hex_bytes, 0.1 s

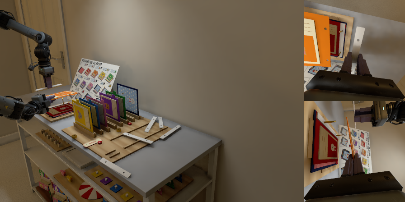R -554 436 1269, 25 1 97, -11 -99 4, 6. L -645 419 1456, 1 100 2, -71 0 70, 19. Base. Camera 555, 0 34 94, 100 1 0

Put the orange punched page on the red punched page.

80979B801800800800FEF7F67F9851807825801D90800800800
